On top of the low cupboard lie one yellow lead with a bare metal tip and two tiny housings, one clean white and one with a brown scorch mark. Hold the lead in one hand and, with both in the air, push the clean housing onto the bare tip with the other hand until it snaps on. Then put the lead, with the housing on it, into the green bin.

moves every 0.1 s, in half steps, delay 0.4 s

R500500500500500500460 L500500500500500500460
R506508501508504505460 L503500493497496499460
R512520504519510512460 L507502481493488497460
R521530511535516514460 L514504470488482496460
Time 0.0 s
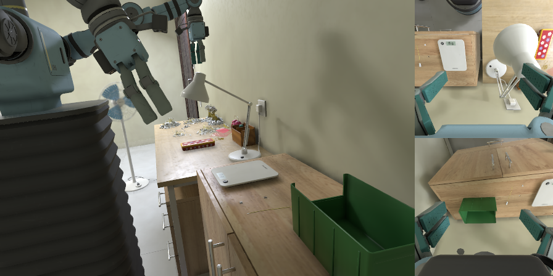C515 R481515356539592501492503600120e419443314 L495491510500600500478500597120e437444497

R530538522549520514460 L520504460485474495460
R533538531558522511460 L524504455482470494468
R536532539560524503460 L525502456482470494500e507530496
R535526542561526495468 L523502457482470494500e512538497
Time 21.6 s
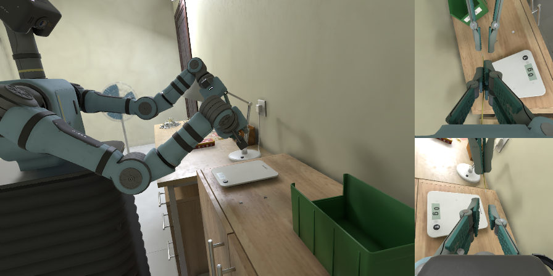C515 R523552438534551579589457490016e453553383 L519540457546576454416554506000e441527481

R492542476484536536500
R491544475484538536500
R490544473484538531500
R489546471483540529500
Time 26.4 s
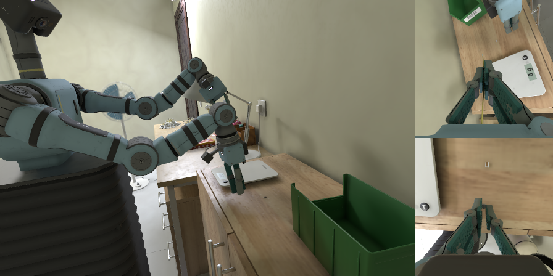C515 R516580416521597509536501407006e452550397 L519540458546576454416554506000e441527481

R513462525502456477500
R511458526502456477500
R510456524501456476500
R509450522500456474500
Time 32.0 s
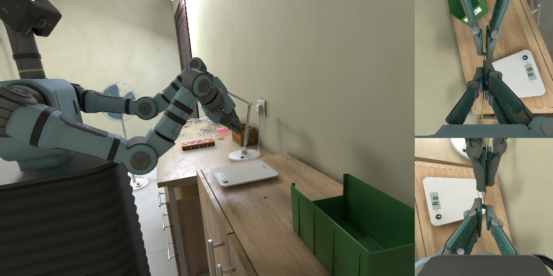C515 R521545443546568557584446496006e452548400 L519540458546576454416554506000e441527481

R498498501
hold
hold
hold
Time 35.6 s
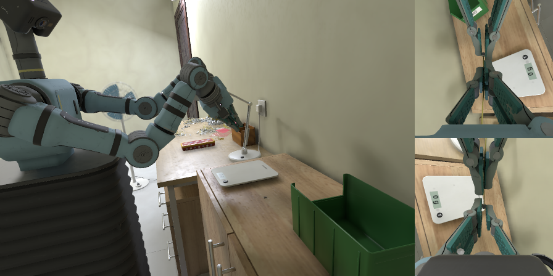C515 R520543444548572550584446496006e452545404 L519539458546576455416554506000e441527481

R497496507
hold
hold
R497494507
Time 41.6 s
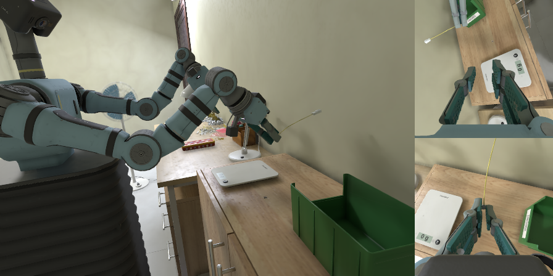C515 R546549412561573532536511407006e460539385 L509529463546576455416554506030e441529484

R525498468527548509500
R525500468527548509500
R522500467528546506500
R521500466528546506500
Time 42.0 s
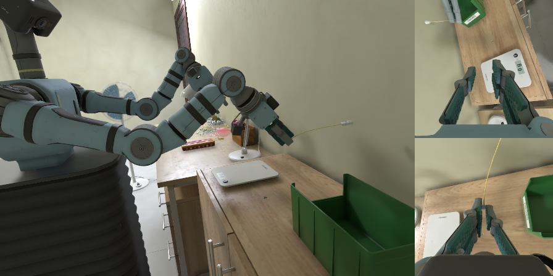C515 R552549405564573525500532405006e462536383 L509529463546576455416554506030e441529484

R521500466528546506500
R521498466529546505500
R518500465528546504500
R516500464528546504500
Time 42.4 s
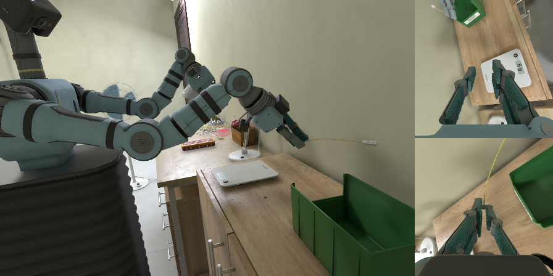C515 R556549398567572518470548417006e463532382 L509529463546576455416554506030e441529484

R516500464530548503500
R516500464529546501500
R516500464529544501500
R515500463531546500500
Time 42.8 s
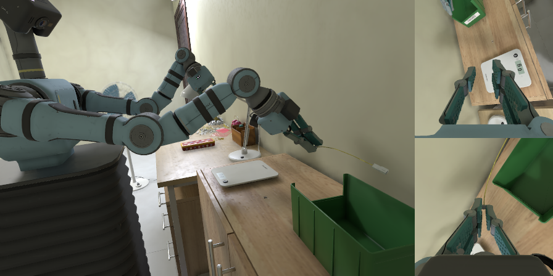C515 R561550389569572510441563450006e464528380 L509529463546576455416554506030e441529484

R513500464529546498500
R510502463529546498500
R508504467527542498500
R508506471524536497500
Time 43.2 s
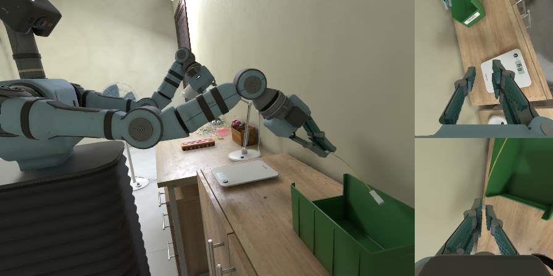C515 R564550382570571503430569483006e465524378 L509529463546576455416554506030e441529484

R506512480518526498500
R501522490509514499500
R499520498
R501510502
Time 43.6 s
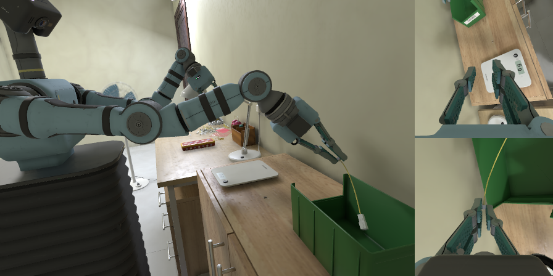C515 R566552373571570496432570523006e466521376 L509529463546576455416554506030e441529484

hold
hold
hold
hold
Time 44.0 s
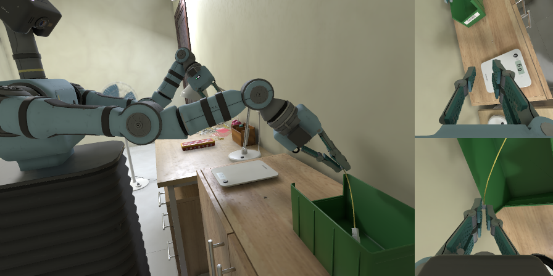C515 R566555373571570494433569527006e466522376 L509529463546576455416554506030e441528484

hold
R500510500e499516498 L500508500e498508501
R498524501e499530498 L498524501e500526500
R500540500e499544498 L500540500e498540501
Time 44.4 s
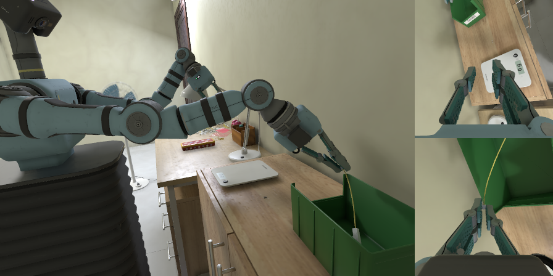C515 R566555373571570495433569527006e466522376 L509529463546576455416554506030e441528484

R502548499e499546498 L500548500e498548501
R500554500e499550498 L500554500e497552499
R500546500e500546500 L500546500e498546501
R500540500e500542500 L500540500e500542500
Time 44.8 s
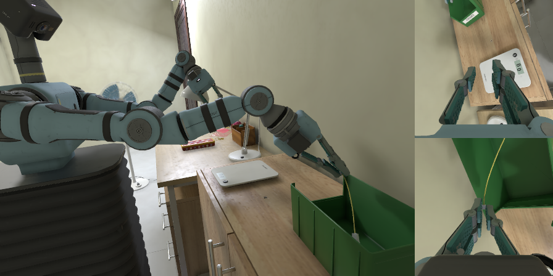C515 R566562373571570495433569527006e466528376 L509536463546576455416554506030e441534484

R500530500e500540500 L498530501e503534501
R500512500 L498514501
hold
L500498500
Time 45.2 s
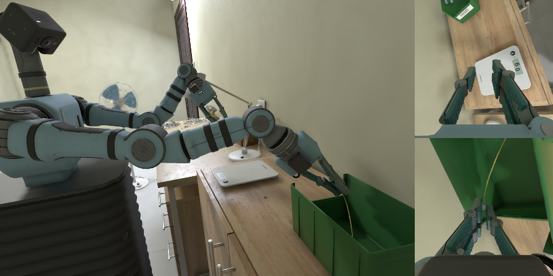C515 R566572373571570495433569527006e466538376 L509545463546576455416554506030e441544484

hold
hold
R500502500502500499513
hold
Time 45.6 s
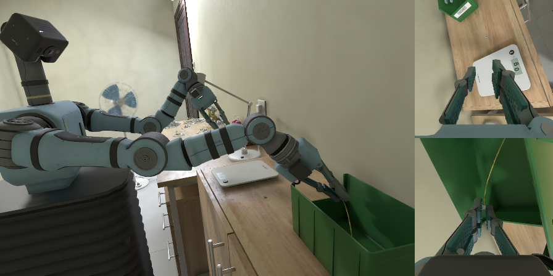C515 R566573373571570495433569527006e466540376 L509547463546576455416554506030e441546484

R498500501500500500500
hold
hold
hold
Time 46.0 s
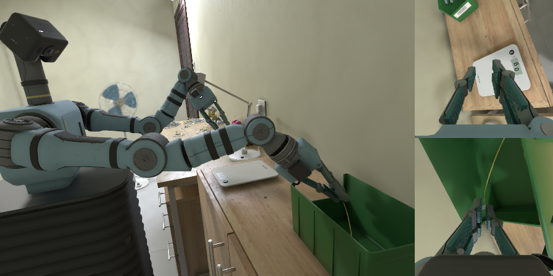C515 R566573373571570495434569528019e466541376 L509547463546576455416554506030e441546484

R500498500
R493486500
R481470500
R472454501
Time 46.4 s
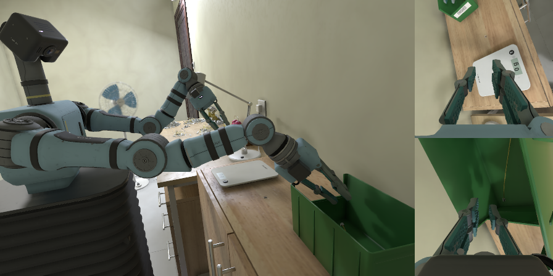C515 R566573373571570495433569528019e466541376 L509547463546576455416554506030e441546484

R464440503
R462434503
R463432502
R468432501
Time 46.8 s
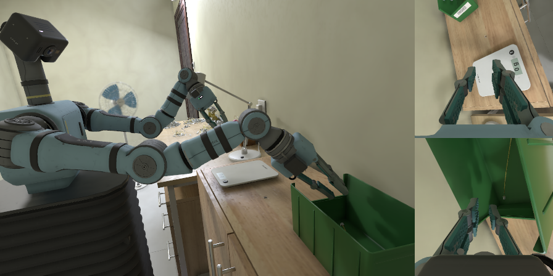C515 R562565373571570495434570528019e465546375 L509547463546576455416554506030e441546484

R469430503
R475442501
R481458500
R490478499
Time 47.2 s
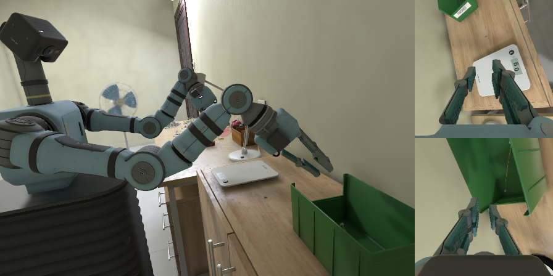C515 R554550374572570495434570527019e464547374 L509547463546576455416554506030e441546484

hold
hold
R498500501
hold
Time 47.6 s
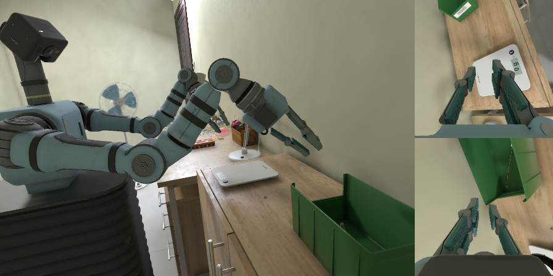C515 R550542374571570495434570528019e465543375 L509547463546576455416554506030e441546484

hold
hold
hold
hold
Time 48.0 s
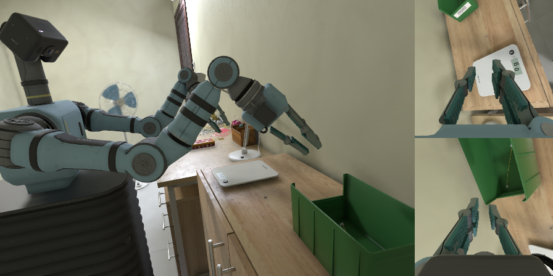C515 R550542374571570495433569528019e465543375 L509547463546576455416554506030e441546484

hold
hold
hold
hold
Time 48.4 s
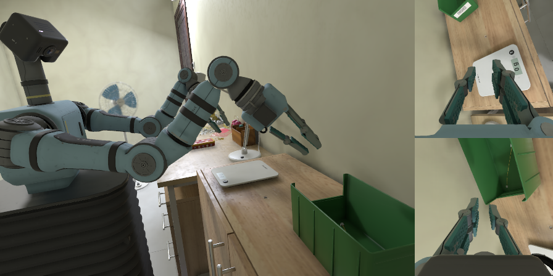C515 R550542374571570495433569528019e465543375 L509547463546576455416554506030e441546484

hold
hold
hold
hold
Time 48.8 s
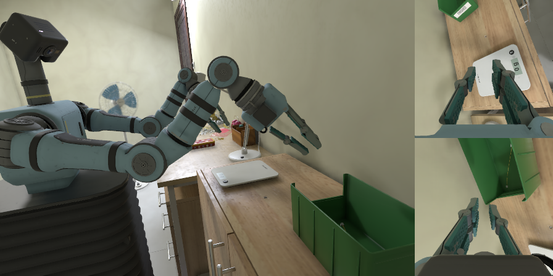C515 R550542374571570495433569528019e465543375 L509547463546576455416554506030e441546484

hold
hold
hold
hold
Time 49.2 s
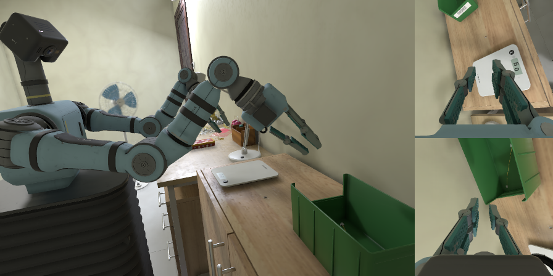C515 R550542374571570495433569528019e465543375 L509547463546576455416554506030e441546484

done
